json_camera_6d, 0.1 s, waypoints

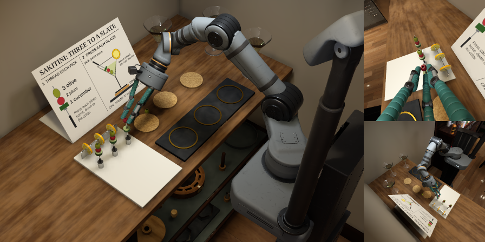R -186 -9 1706, -50 86 13, -86 -50 3, 21. Camera 1369, 1 -69 -73
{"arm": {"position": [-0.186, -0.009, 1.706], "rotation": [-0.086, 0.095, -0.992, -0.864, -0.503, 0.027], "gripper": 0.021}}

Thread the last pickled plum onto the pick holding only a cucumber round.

{"arm": {"position": [-0.185, 0.013, 1.729], "rotation": [-0.088, 0.096, -0.992, -0.863, -0.504, 0.028], "gripper": 0.018}}
